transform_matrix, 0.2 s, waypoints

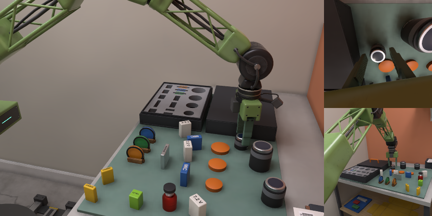R 1047 80 865, 0 0 -100, 16 -99 0, 59. Base. Camera 940 -691 1332, -16 88 -44, 98 18 -1
matrix: 0.988 0.157 -0.001 1.047 0.157 -0.988 0.000 0.080 -0.001 0.000 -1.000 0.865; gripper: 0.059
base: 0.000 0.000 0.000

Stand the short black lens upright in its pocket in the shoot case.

matrix: 0.988 0.157 0.000 1.047 0.157 -0.988 0.000 0.080 0.000 0.000 -1.000 0.854
